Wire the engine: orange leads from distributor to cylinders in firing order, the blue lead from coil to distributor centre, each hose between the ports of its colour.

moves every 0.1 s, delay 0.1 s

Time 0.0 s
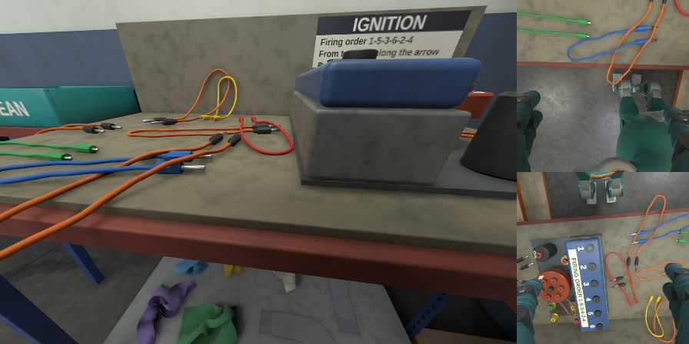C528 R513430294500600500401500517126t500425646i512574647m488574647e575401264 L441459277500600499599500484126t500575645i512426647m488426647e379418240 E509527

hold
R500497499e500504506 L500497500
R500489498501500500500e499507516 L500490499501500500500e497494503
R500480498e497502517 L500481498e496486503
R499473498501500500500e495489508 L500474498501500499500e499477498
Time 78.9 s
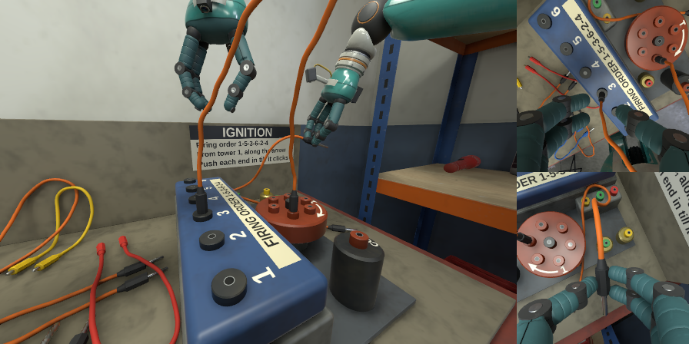C514 R533505353459590517495480598010t500487645i512513646m488513646e597468285 L483488322497600494598502480027t500522646i512478646m488479647e429445279 E496513

R465469485518493535500 L518451537518492487500
R466471486518494535500 L518453536517492486500
R466473486519495534500e518536485 L516459531515493487500
R466474487519497533500 L513466527513494489500
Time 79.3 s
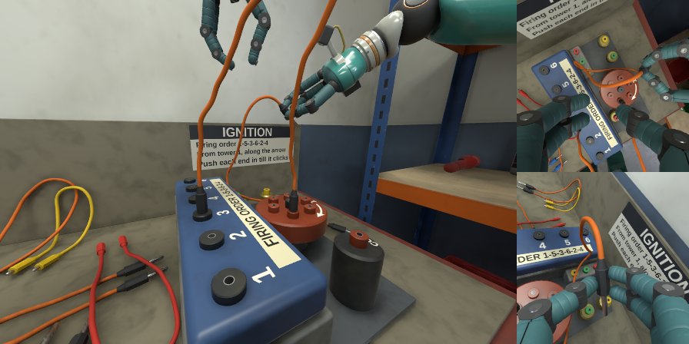C514 R517491347420552530503453588010t500487645i512513646m488513646e611478277 L491468338516597521599486491027t500522646i512478646m488479647e433438276 E496513

R470477489518498529500 L509476520509496492500
R475480491515499525500 L506484512506498494500
R482487494511499518500 L503493506503499497500
R488492496507500512500
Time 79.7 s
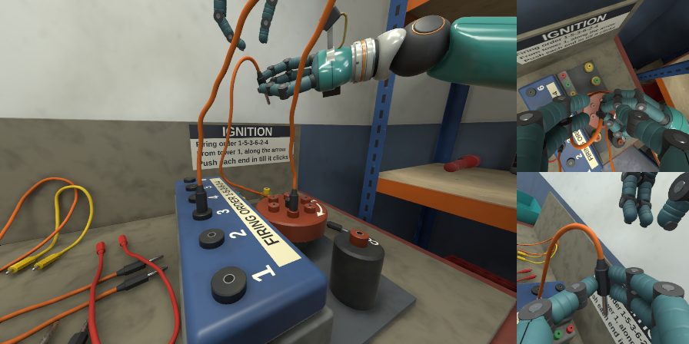C514 R504480342407509535523438575010t500487645i512513646m488514646e612495274 L495458346525591533597476494027t500522646i512478646m488479647e436435275 E496513

R494496499503500506500
Rt500513495i500488495
hold
hold
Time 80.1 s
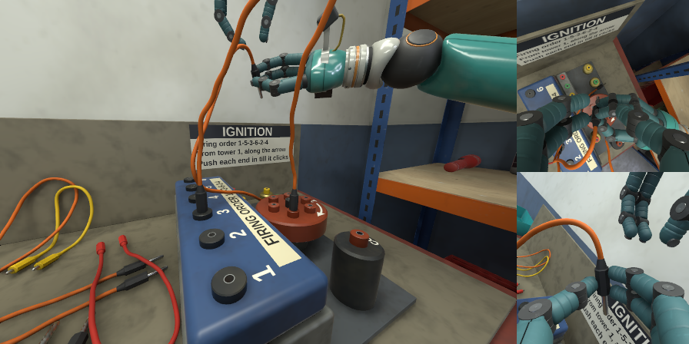C514 R502478342407500535527437572010t500487645i512513646m488514646e609502274 L495458346525591533597476494027t500522646i512478646m488479647e436435275 E496513

hold
L500500500
hold
L500502499
L500508495
L500515491501500500500
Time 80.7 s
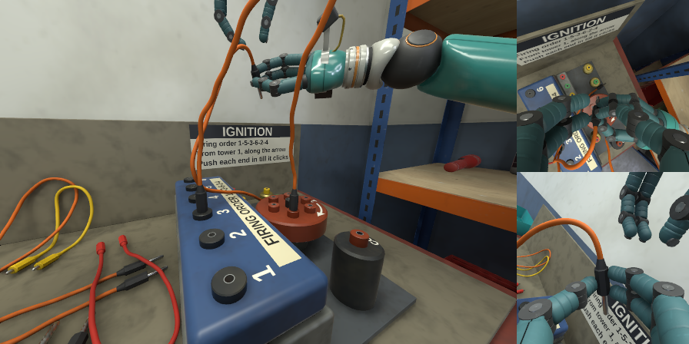C514 R502478342406500535527437572010t500486645i512513646m488513646e609502274 L495458346525591533597476494027t500522646i512478646m488479647e436435275 E496513

L500521487502500499500
L501525485502500499500
L502525487e483505498
L503521492
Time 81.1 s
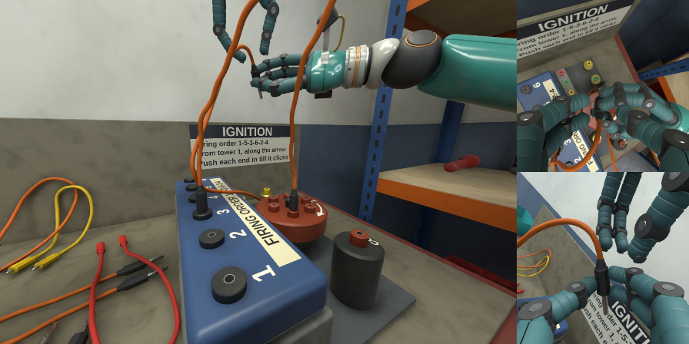C514 R502478342406501535527437572010t500486645i512513646m488513646e609502274 L495466341525590536597476494027t500522646i512478646m488479647e427438275 E496513

L503516498500500500500
L502514503
R500500500
hold
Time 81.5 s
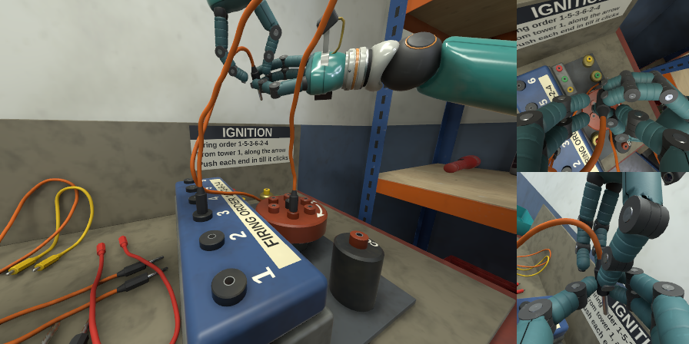C514 R502479342406501535527437573010t500486645i512513646m488513646e609502273 L496475340525590536597476494027t500522646i512478646m488479647e424441275 E496513

hold
hold
hold
hold
L501500501t500495500i500504500m500505500
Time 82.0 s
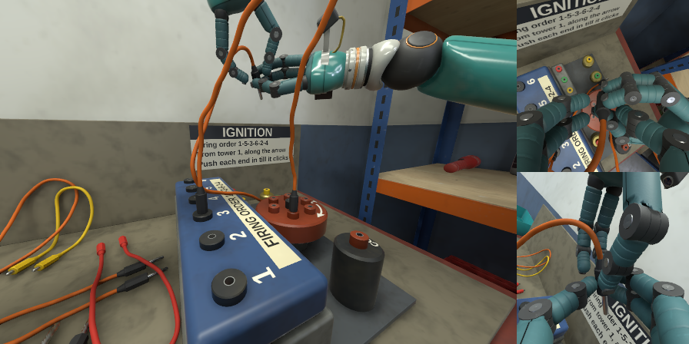C514 R502479342406501535527437572010t500486645i512513646m488513646e609502273 L496475340525590536597476494027t500522646i512478646m488479647e425441275 E496513

hold
L501500501t500495500m500505500
Lt500495500i500504500m500505500
Lt500495500i500504500m500505500
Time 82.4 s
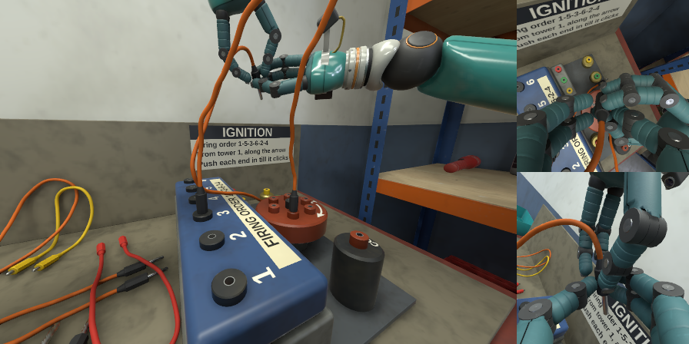C514 R502479342406501535527437572010t500486645i512513646m488513646e609502273 L496475340525590536597476494018t500518646i512482646m488483647e425441276 E496513

Lt500495500i500504500m500505500
Lt500494500i500504501m500501500
Lt500500499i500504500
Lt500500499i500505500
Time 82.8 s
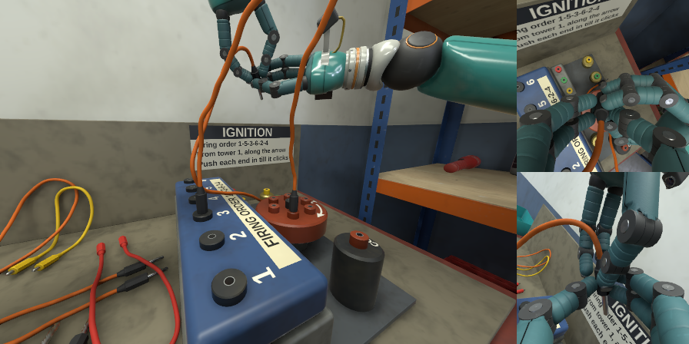C514 R502479342406501535527437572010t500486645i512513646m488514646e609502273 L496475340525590536597476494011t500514646i512486647m488485647e425441276 E496513

Lt500497499i500501500m500503499
Lt500486495i500507497m500509497
Lt500477490i500513494m500516494
Lt500473486i500519491m500521491
